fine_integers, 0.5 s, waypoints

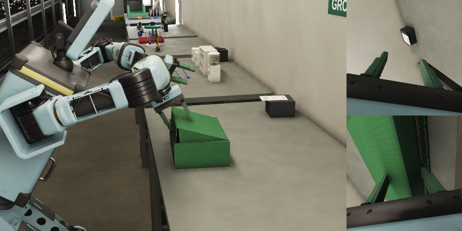R 529 -50 122, 44 -2 -90, -90 5 -44, 70. L 611 264 220, 93 9 -35, -34 54 -76, 69. Base. Camera 324 -1671 635, 11 95 -29, 99 -12 -3
52922,-5043,12186,-19181,20244,-4676,6980,61051,26386,21973,-9944,17032,-5669,6948,0,0,0

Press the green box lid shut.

51419,-5010,10737,-20919,22126,-1493,7560,61418,27318,22480,-10496,16777,-6164,6947,-4,-4,0
